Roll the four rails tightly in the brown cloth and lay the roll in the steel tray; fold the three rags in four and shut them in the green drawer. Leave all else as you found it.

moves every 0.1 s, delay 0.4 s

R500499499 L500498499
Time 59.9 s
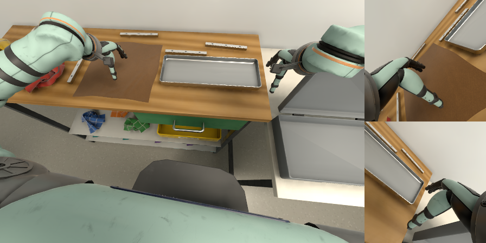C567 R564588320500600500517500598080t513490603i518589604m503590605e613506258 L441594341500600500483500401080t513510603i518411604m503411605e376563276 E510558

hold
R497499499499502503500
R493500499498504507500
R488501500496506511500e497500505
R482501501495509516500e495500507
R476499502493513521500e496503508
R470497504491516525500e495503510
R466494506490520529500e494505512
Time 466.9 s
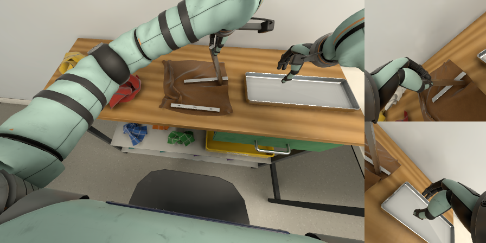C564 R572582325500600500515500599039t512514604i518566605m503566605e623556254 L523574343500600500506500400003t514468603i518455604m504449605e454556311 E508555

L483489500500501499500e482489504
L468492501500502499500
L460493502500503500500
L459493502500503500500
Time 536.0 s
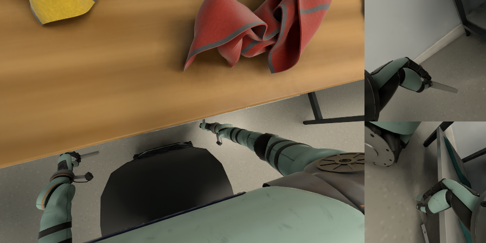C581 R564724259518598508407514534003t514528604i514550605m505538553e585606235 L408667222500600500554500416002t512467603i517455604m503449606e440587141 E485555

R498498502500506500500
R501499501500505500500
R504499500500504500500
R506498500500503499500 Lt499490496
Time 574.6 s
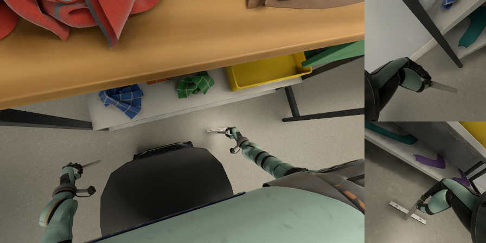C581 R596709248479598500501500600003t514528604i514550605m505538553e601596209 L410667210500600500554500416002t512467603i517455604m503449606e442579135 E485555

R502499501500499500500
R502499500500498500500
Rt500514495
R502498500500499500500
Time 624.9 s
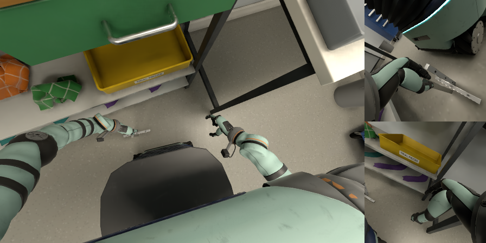C581 R547645255467594492478500597040t512503604i512576605m505537562e605577179 L451710251500600500402500520010t513472604i517453604m503445606e419598237 E485555

hold
Lt500504500i500496500m500498500
hold
hold
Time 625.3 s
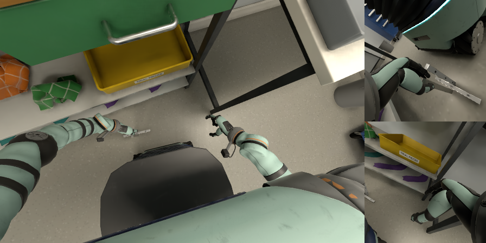C581 R547645255467594492478500597040t512503604i512576605m505537562e605577179 L451710251500600500402500520017t513475604i517446605m503444605e419598237 E485555

hold
Lt500502500i500498500m500498500
hold
Lt500501500
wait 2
L500496500
L501494500
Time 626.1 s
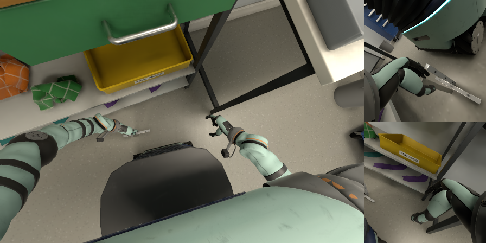C581 R547645255467594492478500597040t512503604i512576605m505537562e605577179 L451710251500600500402500520027t512480604i517441605m503441605e419598237 E485555

L500493500
L500494499
L501494499
L500493500
L500490500
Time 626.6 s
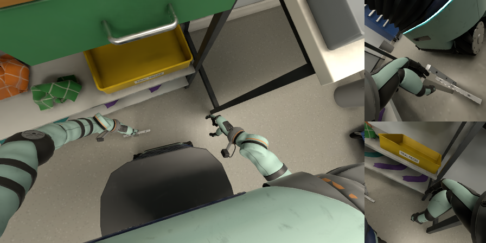C581 R547645255467594492478500597040t512503604i512576605m505537562e605577179 L451708251500600500402500520027t512480604i517441605m503441605e417596238 E485555

L500488500
L500487500
L501486500
L500486499
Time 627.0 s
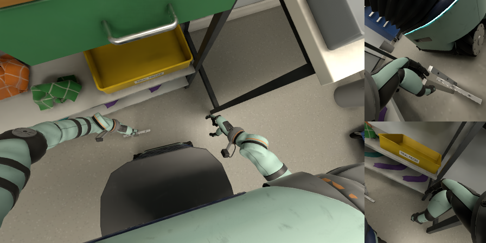C581 R547645255467594492478500597040t512503604i512576605m505537562e605577179 L451706251500600500402500520027t512480604i517441605m503441605e415595239 E485555

L499486500500499500500t500502500i500499500m500499500
L500489499499492500500
L500492500498485499500t500503500i500498500m500498500
L500494499497483499500
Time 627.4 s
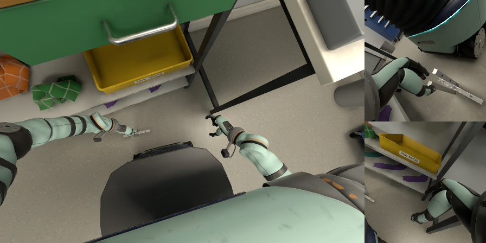C581 R547645255467594492478500597040t512503604i512576605m505537562e605577179 L452701251500600500402500520027t512480604i517441605m503441605e410590241 E485555

L500495499497482500500t500502500i500497500m500497500
L499495499497482500500
L499494499498482499500t500503500i500497500m500497500
L500494499498482499500
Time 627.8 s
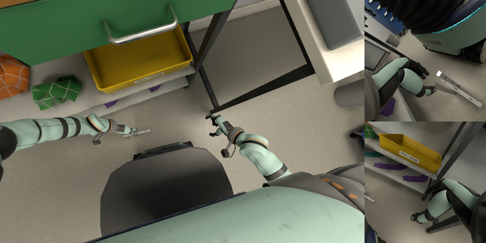C581 R547645255467594492478500597040t512503604i512576605m505537562e605577179 L452697251500600498400500505030t512482604i518439605m503439605e404587241 E485555

L500494499497482500500t500503500i500498500m500498500
L500494499497482500500
L499494499498482500500t501502500i500498500m500498500
L499495499498482500500
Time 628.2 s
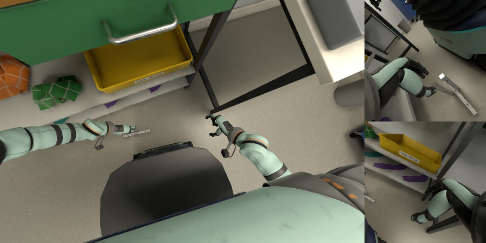C581 R547645255467594492478500597040t512503604i512576605m505537562e605577179 L451695250502600494403500478036t512485604i518436605m503436605e399587236 E485555

L499495499498482500500t500503500i500497500m501497500
L500494499498482499500
L499494499498482499500i500498500m500498500
L500497499498482498500t500502500i500498500m500498500
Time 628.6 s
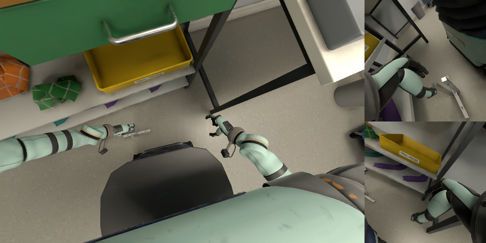C581 R547645255467594492478500597040t512503604i512576605m505537562e605577179 L451693250504599490412498452040t513487604i518434605m503434605e395587229 E485555

L500501499498483496500t500502500i500498500m500498500
L500502499499483495500t500503500i500498500m500498500
L500502498499483496500i500498500m500498500
L499501498499484496500t500503500i500498500m500498500
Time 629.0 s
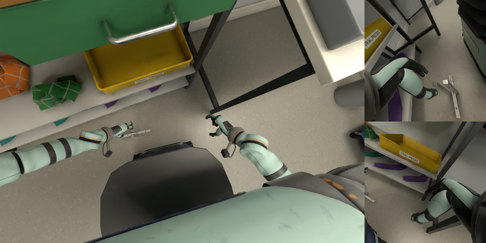C581 R547645255467594492478500597040t512503604i512576605m505537562e605577179 L451692250508599487429497430045t513489604i518432605m504432605e393589219 E485555

L500501499499484495500i500498500m500498500
L500502499499483495500t500502500i500497500m500497500
L500502498499483496500t500502500
L499502498499483496500t500503500i500497500m500497500
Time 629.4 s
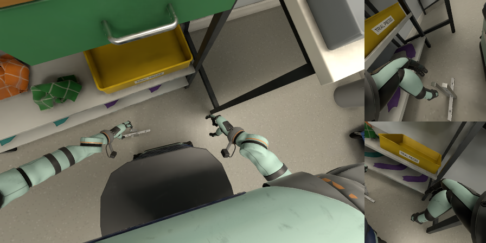C581 R547645255467594492478500597040t512503604i512576605m505537562e605577179 L451693250518598487449498414050t512492604i518430605m504429605e394593207 E485555

L499502498498483496500
L500502498498483496500t500503500i500498500m500498500
L501502498499483495500m500498500
L500502498499483495500t500502500i500498500m500498500
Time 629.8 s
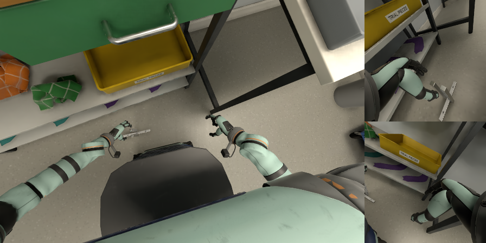C581 R547645255467594492478500597040t512503604i512576605m505537562e605577179 L451694249529595491476498403056t512495604i518426605m504426605e401598193 E485555

L500502498499483496500t500502500m500498500
L501501498499483496500t500503500i500497500m500497500
L500501498499484496500m500498500
L500501499499490498500
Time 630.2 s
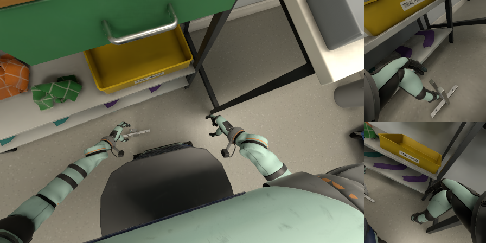C581 R547645255467594492478500597040t512503604i512576605m505537562e605577179 L451696249538593497501496400061t512497604i518424605m503424605e409601183 E485555

hold
hold
hold
Lm500501500
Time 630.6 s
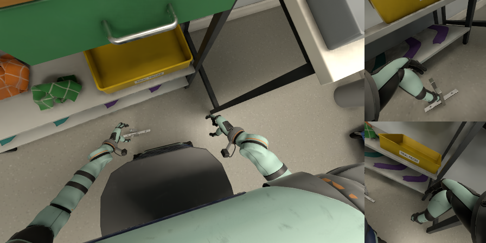C581 R547645255467594492478500597040t512503604i512576605m505537562e605577179 L451697248543590503523493403066t512500604i518422605m503422605e418604177 E485555

Lt501502500i499497500m500510499
Lt500506500i497493500m500532485
Lt500509499i496491499m501538469
Lt500508499i496493499m502528463
Lm502512475
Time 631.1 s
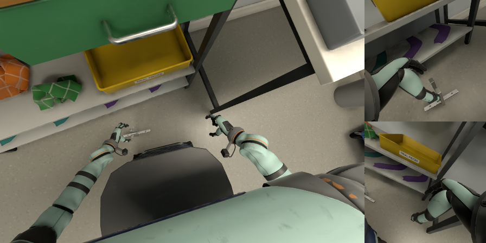C581 R547645255467594492478500597040t512503604i512576605m505537562e605577179 L451697248542590504523493403065t512500604i518421605m503424605e418604177 E485555

hold
Lm500502494
Lm500501496
Rt500499500i501501500m500500501 Lm500500497
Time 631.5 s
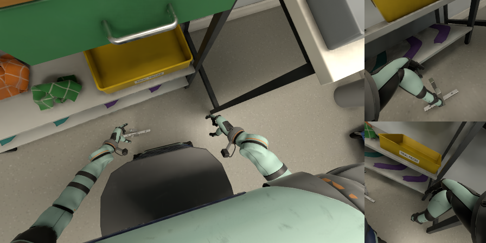C581 R547645255467594492478500597040t512503604i512576605m505537562e605577179 L451697248542590504523493403060t513510603i513412604m505462569e418604177 E485555

Rt500496501i502504501m499501510
Rt500492500i503509500m499508527
Rt500489499i504509499m498532539
Rt500490499i504509499m499550532
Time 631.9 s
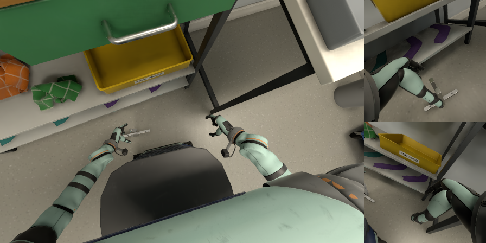C581 R547645255467594492478500597040t512503604i512576605m505537562e605577179 L451697248542590504523493403059t513510603i513413604m505464563e418604177 E485555

Rm499545516
Rm500523502
Ri500501500m500510499
hold
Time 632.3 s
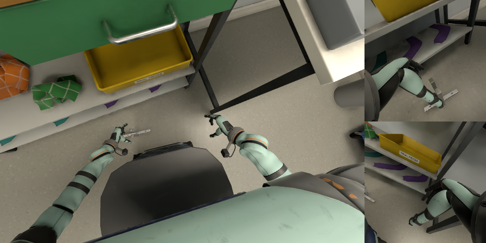C581 R547645255467594492478500597062t512494604i516585605m504553597e605577179 L451697248542590504523493403060t513510603i513413604m505463563e418604177 E485555

R494502501500500501500t500501500i500499500m500501500 L500500499t500499500i500499500
R482508503499500503500 L501502499
R474513504499500504500t500502501i500498501m500497500 L501504500500499500500t500497501i500503501
R473514504499500505500m500498500 L501504500t500499501i500501501
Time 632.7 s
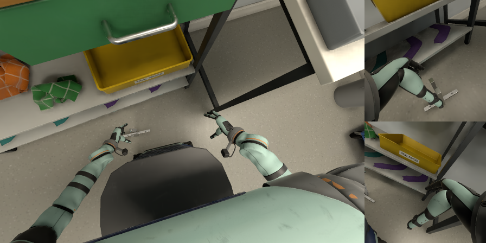C581 R547645255467594492478500597080t512490603i518590604m504588605e605577179 L451697248542590504523493403060t513510603i513413604m505463563e418604177 E485555

R473514504499500505500t500503501i500497501m500497500 L501504499500499500500t500497501i500499500
R473514505499500505500 L501504499500499500500i500501500
R473513505499500505500t500503501 L501504500500499500500t500496501i500503501
R473513505499500505500t500507502i500497501m500497501 L501504500500498500500t500492502i500508502m500500499
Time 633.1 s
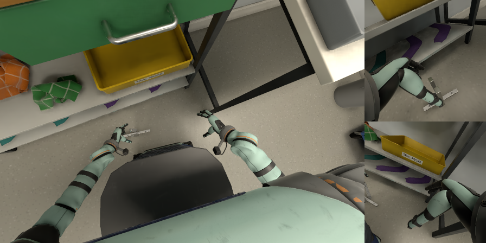C581 R537651257461592491478500597080t512491604i518588605m504587605e599585182 L452699248542590504524493403057t513508604i513414605m505463563e420604177 E485555

R473514505499500505500t500502500i500498500m500497500 L501504499t500499500i500502500m500500499
R472514504499500505500t500502500m500499500 L501504499500499500500t500496501i500505501
R473513504499500504500t500505501i500496501m500498500 L501504500t500502499i500498499m500500501
R473513505499500504500t500501499i500498499m500498500 L501505500500499500500t500501500i499500500m500500501
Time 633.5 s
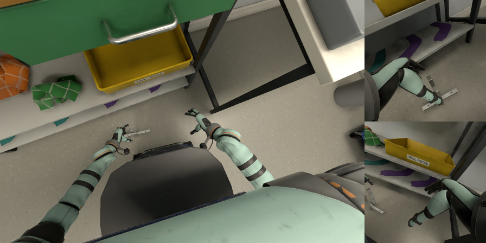C581 R525657259454588490478500598077t512495605i518585606m504585605e592593186 L452701248543590505526493404051t513504605i513417606m505463562e423605178 E485555

R474514503499500504500t500502500i500498500 L501505500t500497500i500504500m500500499
R476514497t500497499i500502499m500498500 L501505500t500499499i500501499m499500500
R482510495t500499500i500500499e487506505 L500505500t500498500i500502500m500500499
Rt500506501i500495501m500497500e501504509 Lt500502499i500498499m500500501
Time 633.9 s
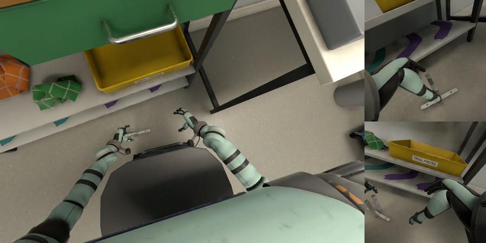C581 R512664262448585488478500598069t512500606i518581606m504582605e583599192 L452704248543590505527493404049t513503605i513419606m505463562e425606179 E485555

Rt501500500i500499500m500499500e511502512 Lt500501500
R499500499t500505500i500497501m500497500e511502513 Li500499500
R490505497t500497499i500500499m500499500e498504510 L500502500t500499500
R482510495t500498500e489506508 L500505499
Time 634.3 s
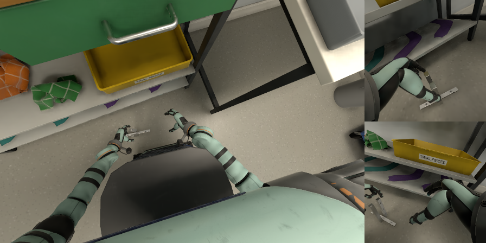C581 R505669261447584488478500597067t512500605i518579605m504580605e579602194 L453706248543590505527493404046t513501605i513421606m505463562e427607181 E485555

R487507497t500505500i500496500m500497500e496505512 L500503499
R496501499t500501500i500499500m500499500e508503515 L500500500
Rt500507500i500495501m500498500e513502518
R499499499t500496499i500501500m500501500e513502519 L500499500
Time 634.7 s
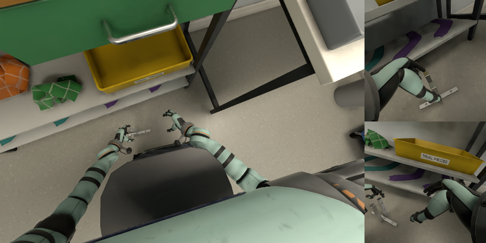C581 R501671260447584488478500598064t513501605i518577606m504578605e581603198 L453707248543590505527493404047t513501605i513420605m505463563e427608182 E485555

R492504497t500498500i500500499m499500500e499503512 L500502500t499498500i500503500m500500499
R483510495t500497499i500503499m500501500e485506505 L500505500t499501500i500501500m500500499
R486508496i500502500e489505508 L501503499t500501500m500500499
R494502498e502503514 Li500499500m500500501
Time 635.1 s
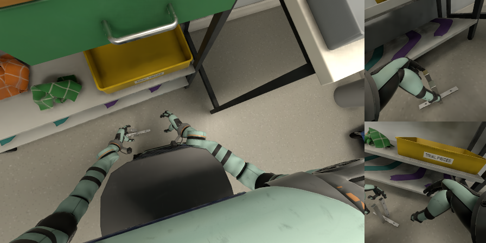C581 R499672259447584488478500598058t513505605i518574606m504576605e583604205 L453708248543590505527493404046t513501605i513420605m505463563e428608182 E485555

Re508501518 L500499500i500499500m500500501
R497501498t500503500i500498500m500499500e504502515 L500500500i500501500
R487507496t500507501i500495500m500498500e490505511 L500503500t500496501i500505501m500500499
R483510495t500501500i500499500m500499500e485506511 L500505500t500501500i500501500m500500499
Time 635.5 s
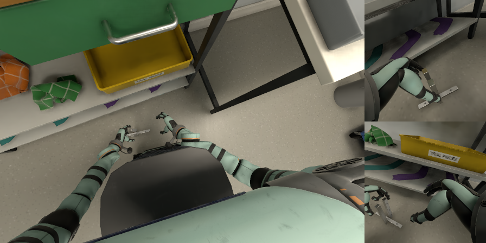C581 R494676258447584488478500598062t513502604i518577605m504577605e580606207 L453710248543590505527493404046t513501605i513421605m505463562e429608184 E485555

R490505498e494503516 Lt500496500i500504500
Re504501521 Lt500492500i500507500m500500497
R500499499t500499500i500499500m500499500e506501523 Lt500502499i500497499m500500501
R492504497t500501500i500499500e495503515 L501502500t500503499m500500501
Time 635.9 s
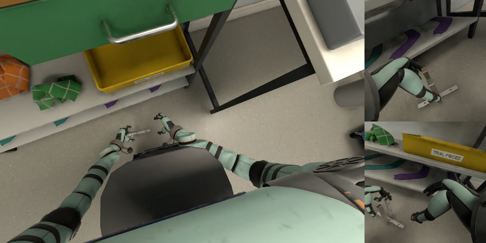C581 R489679257447584488478500598056t513506605i518574605m504576605e578608214 L453711248543590505527493404044t513500605i513424606m505463562e430609186 E485555

R482510495t500502500m500498500 L500505500i500494499
R477513494t500503500i500499500m500499500 L500507499i500498500
R477513493t500508500i500495500m500497500e472505505 L501507499
R485509495t500501500i500499500m500499500e483503509 L501505500
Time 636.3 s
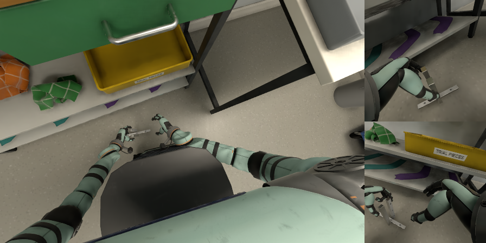C581 R488680257447584488478500598059t513503604i518575605m504575605e580608220 L453712248543590505527493404040t513497605i513425606m505463561e431609186 E485555

Rt500499500e493501505 L500503501
L500502499
L501502499t500499500i500501500
L500503500
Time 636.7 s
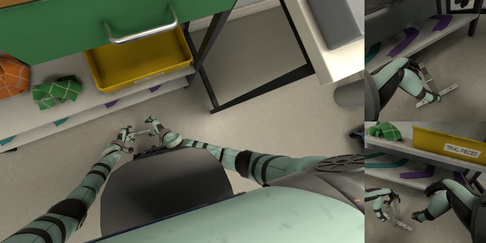C581 R479686254447584488478500598051t513509604i518572605m504573605e568610222 L453716248543590505527493404045t513500604i513421605m505463562e434610191 E485555

L500503500
L500503500
L500502500
L500502500
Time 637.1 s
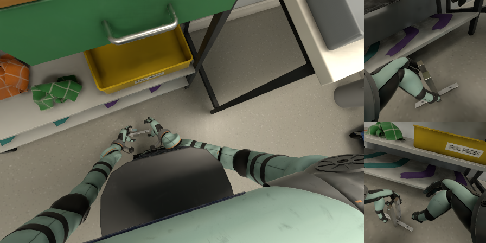C581 R478686254447584488478500597054t512506604i518573605m504573605e568610222 L453717248543590505527493404045t513500604i513422605m505463562e435610193 E485555

L501502500
L501501500
hold
hold
